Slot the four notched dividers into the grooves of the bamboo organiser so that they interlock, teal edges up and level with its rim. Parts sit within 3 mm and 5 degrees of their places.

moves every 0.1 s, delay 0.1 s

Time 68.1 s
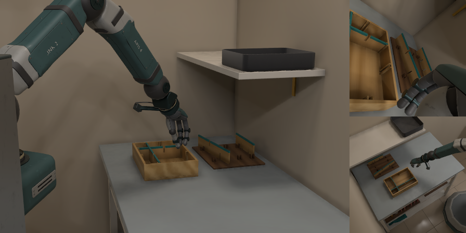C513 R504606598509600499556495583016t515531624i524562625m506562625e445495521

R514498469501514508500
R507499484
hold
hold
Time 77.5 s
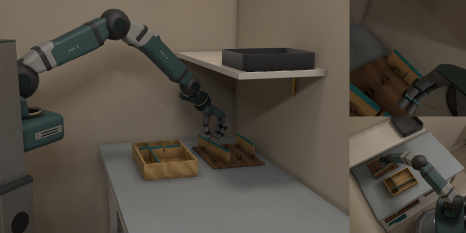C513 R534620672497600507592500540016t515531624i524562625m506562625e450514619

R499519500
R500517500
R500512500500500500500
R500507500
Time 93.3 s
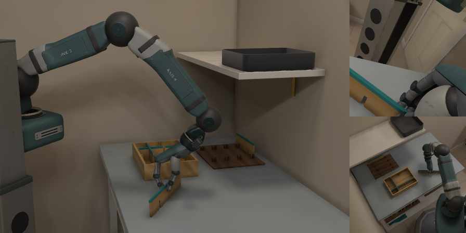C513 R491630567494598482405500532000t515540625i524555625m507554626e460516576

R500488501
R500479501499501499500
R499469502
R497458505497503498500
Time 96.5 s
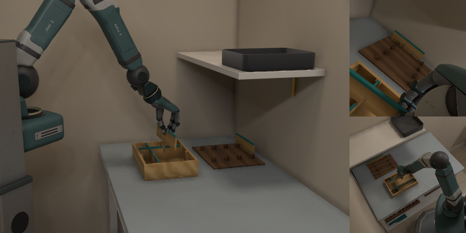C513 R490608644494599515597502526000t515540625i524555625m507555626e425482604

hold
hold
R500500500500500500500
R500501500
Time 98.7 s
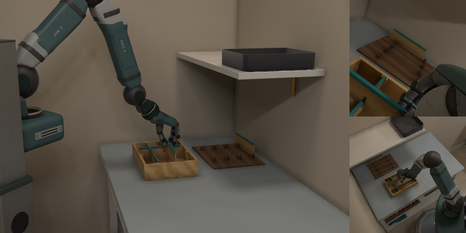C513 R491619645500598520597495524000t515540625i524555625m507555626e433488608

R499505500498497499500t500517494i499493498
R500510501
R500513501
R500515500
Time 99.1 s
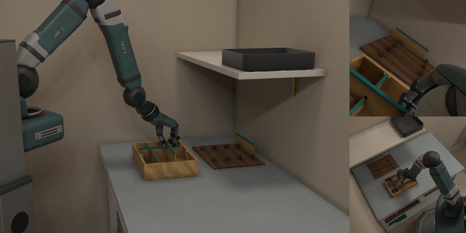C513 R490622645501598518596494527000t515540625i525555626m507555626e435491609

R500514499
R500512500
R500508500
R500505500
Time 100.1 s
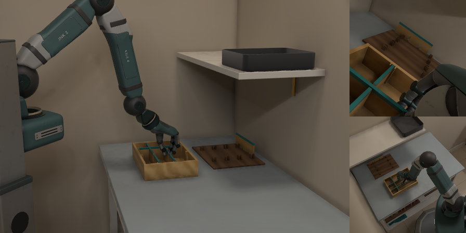C513 R490628645501598518596494527002t515539625i524556626m507555626e439495611

Rt500495500i500505500m500505500
Rt500491499i501510500m500509499
Rt500493499i499505500m500506499
Rt500496499m499503499
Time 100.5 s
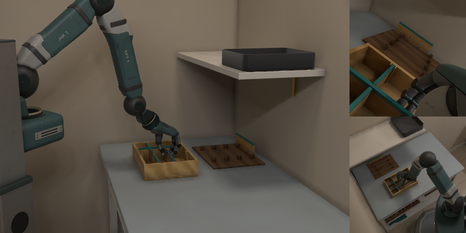C513 R490628645501598518596495527017t515531625i525564626m507563625e439495611

Ri499498500
Rt500501500
R500499500m500499500
R500493500
R500485500
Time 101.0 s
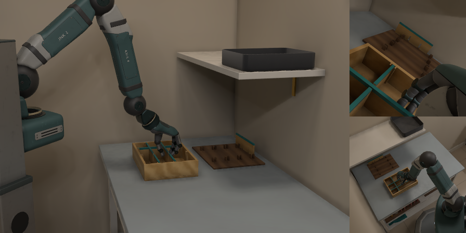C513 R490627645500598518596495527016t515531624i524562626m506562625e438494611

R500473500
R500464499
R500464500
R500472500
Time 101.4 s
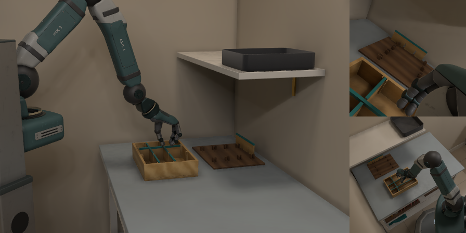C513 R491614645501598518596494527016t515531624i524562626m506562625e430485606

R500485501
hold
R500500500
hold
Ri500501500
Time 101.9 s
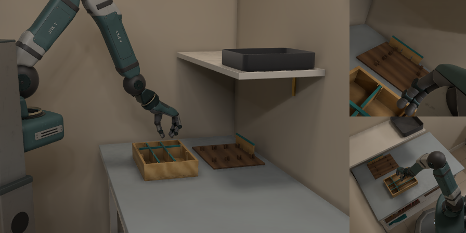C513 R490610645501598518596495527016t515531624i524562626m506562625e427483605

Rt500495501i500507501m500497498
Rt500482503i498521503m499486486
Rt500469501i496531501m499480467
Rt500465499i493532498m499487459
Rt500472496i493524495m501496465
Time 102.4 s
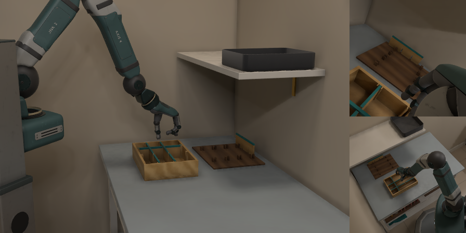C513 R491610645501598518596494527049t515504627i520592628m505543594e427483605

hold
hold
hold
hold
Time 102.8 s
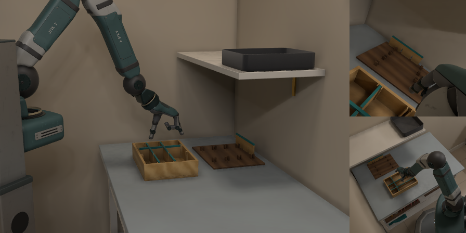C513 R491610645501598518596494527070t515488623i516602625m506544575e427483605

R507500504t500508501i499496500
R515501508501500499500t500516501i499488500
R521502512501500498500t501515501i500490500
R524502513501500498500t500512500i500494499
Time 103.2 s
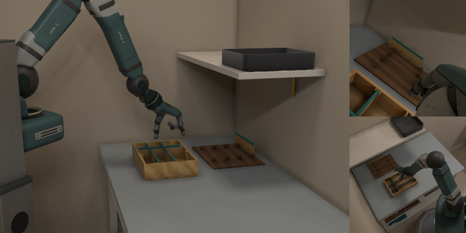C513 R496611648502598519596493527051t515501624i515591626m506544575e430485606

R527502514501500497500t500513500i500492499
R528503515501500497500t500514500i500489500
R529503515502500497500t500513500i500489500
R529502515502500497500t500510500i500488500
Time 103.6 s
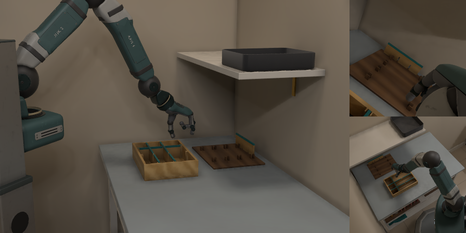C513 R507612654505598521596489527031t515516624i515580626m506544575e435491609

R529502515502500497500t500509500i500488500
R529503515501500497500t500508500i500488500
R529503515501500497500t500509500i500489500
R529502515502500496500t500503500i500494500
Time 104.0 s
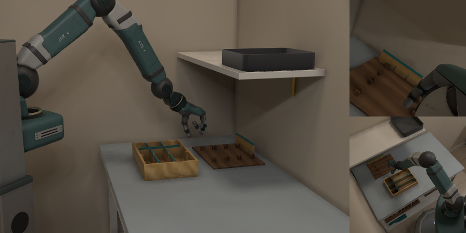C513 R519613660509597522595486527014t515526625i515567626m506544575e441497612

R529502515502500496500t500504500i500496500
R529503515502500497500t500501499i500497499m500500499
R529503515501500497500t500506498i501492498m500500498
R529503515501500497500t500502499i500497499m500500499
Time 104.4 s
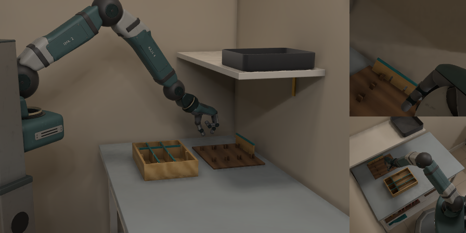C513 R532614667513596524595481526007t515530624i516561625m506544574e446505615

R529503515502500496500t501505499i501494499m500500498
R529503515502500496500t501509498i501492497m500500497
R529503515502500497500t501509498i502491497
R529503515501500497500t499497502i499507502m500500502
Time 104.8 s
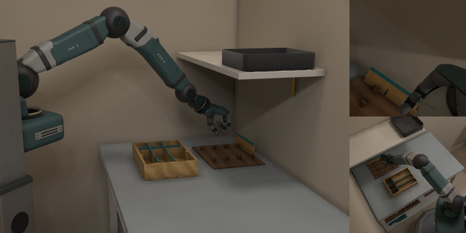C513 R544615673517595526594476526000t516538622i517552622m506544571e451515618

R528504515501500497500m500500502
R528504515502500496500m500500502
R526504514m500500501
R524503512501500497500
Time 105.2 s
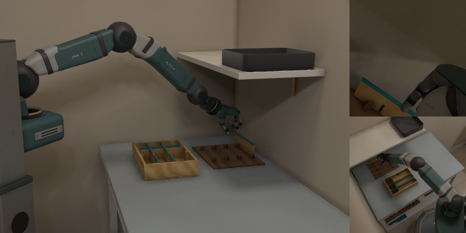C513 R555617679520594528593472526006t515532625i516562626m506544573e455527620

R521503510501500497500
R518503509
R515503508501500498500
R513503506501500498500
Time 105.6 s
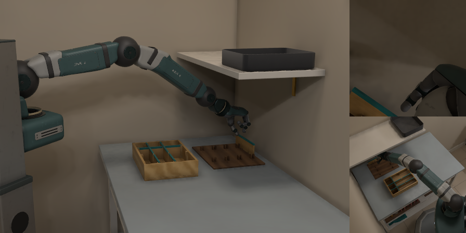C513 R563618684523593529592470526006t515532625i516562626m506544574e457538621

R509503504
R506502503501500499500
R504502502
R503502501
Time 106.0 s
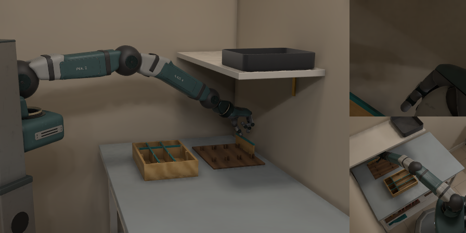C513 R566619685524592530591468525006t515532625i516562626m506544574e458543621

hold
hold
hold
hold
R499507501
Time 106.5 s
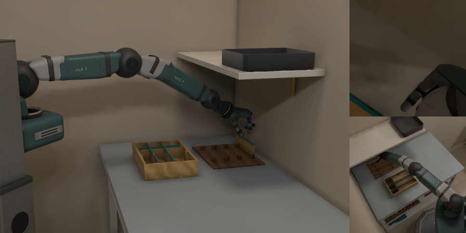C513 R567620685524592530591468525006t515532625i516562626m506544574e458544621

R499515501500500499500
R499519501
R500517500
R500512500
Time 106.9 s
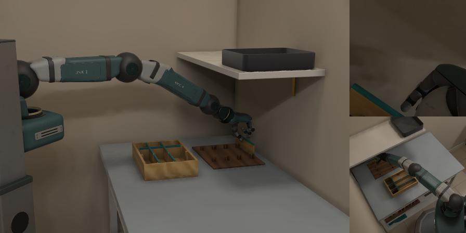C513 R566625685524592530591468526006t515532625i516562626m506544574e458548622

R500508500
R500503500
hold
Rt500507500i500495500
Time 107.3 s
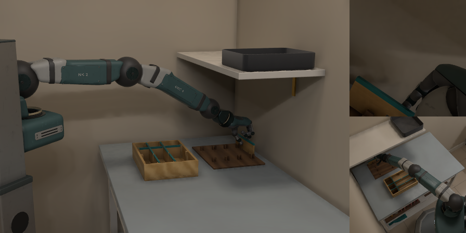C513 R567628685525592530591467525006t515532625i516562626m506544574e458552622

hold
Rt500507500i500494500
Rt501506500i501494500
Rt500506500i501494500
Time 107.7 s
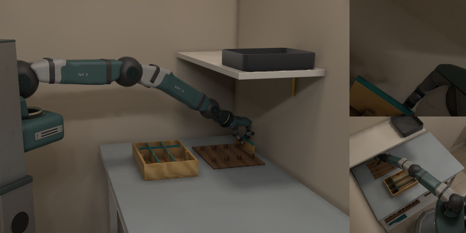C513 R567628685525592530591467525000t515538625i516557626m506544574e458552622

Rt501504498i501496498
Rt500508497i501492497m500500498
Rt501511496i502490496m500500497
Ri501491496m500500497
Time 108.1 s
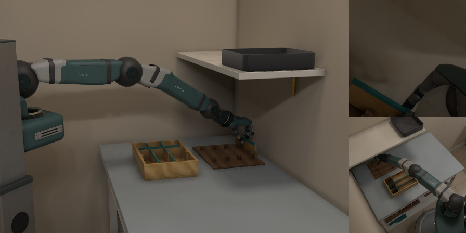C513 R567628685525592530591467525000t515540625i516555626m506544572e458552622

Ri502490496m500500497
Rm500500497
R500498500m500500497
R500494500
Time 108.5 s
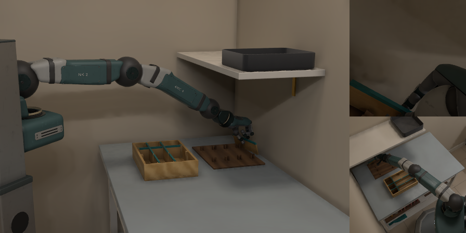C513 R567628685525592530591467525000t515540625i517555625m506544569e458551622

R499487500m500500497
R498480499
R494475497
R487472493t502511496m500500497
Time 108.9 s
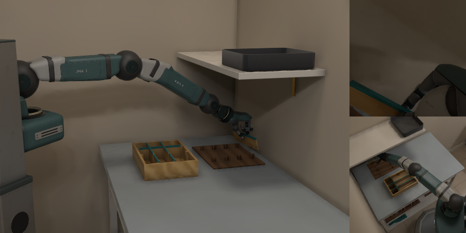C513 R566621685525592530591467525000t515540625i517555625m506544566e458543621

R480473489
R475476486
R476481486
R481486489
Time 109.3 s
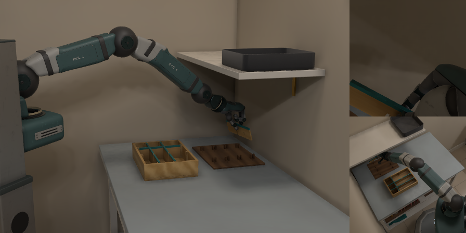C513 R557611680525592530591467525000t515540624i517555625m506544564e454523619

R488491494
R494496498500500501500
hold
hold
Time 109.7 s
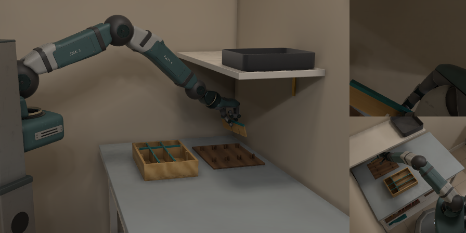C513 R553609678525592530591467525000t515540624i517555625m506544563e452519618

hold
R498501489500501501500t502510497i501491497m500501499
R495502476500503501500
R491503462499505502500
R489503452499506503500i501491497
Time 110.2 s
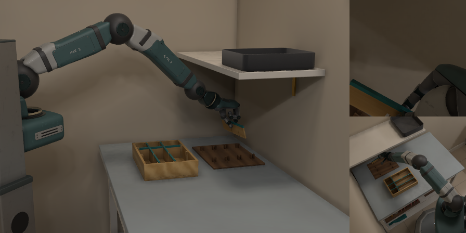C513 R552609672525592530592468523000t515540625i517555626m506545563e452514615

R487505444499507503500t502509497
R484506440499508503500
R482506439499509504500
R481505439499509504500
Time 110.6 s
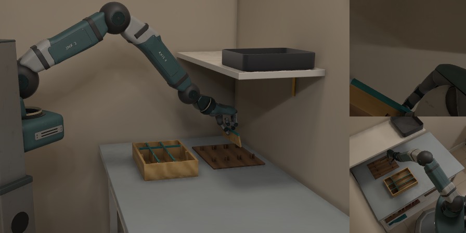C513 R546611649524594526595472513000t515540625i516555626m507545563e450505606

R480506439499509504500
R478506440499509504500
R476506441499510505500
R474506442499510505500
